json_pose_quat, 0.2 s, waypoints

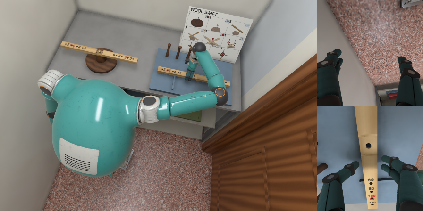R 499 -376 858, -1 0 -100, -99 -12 1, 51, tips 0 -34 145, 12 34 147, -12 34 147. L -166 299 233, -27 -2 -96, -18 -98 7, 126, tips 0 75 145, 12 -74 147, -12 -74 147. Base. Camera -283 -289 1873, 44 3 -90, 29 -95 11
{"right": {"position": [0.499, -0.376, 0.858], "rotation": [0.000, 0.747, -0.665, -0.004], "gripper": 0.051, "thumb": [0.000, -0.034, 0.145], "index": [0.012, 0.034, 0.147], "middle": [-0.012, 0.034, 0.147]}, "left": {"position": [-0.166, 0.299, 0.233], "rotation": [0.021, 0.987, -0.093, -0.133], "gripper": 0.126, "thumb": [0.000, 0.075, 0.145], "index": [0.012, -0.074, 0.147], "middle": [-0.012, -0.074, 0.147]}, "base": [0.000, 0.000, 0.000]}

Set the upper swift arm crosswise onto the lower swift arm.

{"right": {"position": [0.499, -0.376, 0.848], "gripper": 0.042, "thumb": [0.000, -0.029, 0.145], "index": [0.012, 0.028, 0.147], "middle": [-0.012, 0.029, 0.147]}}
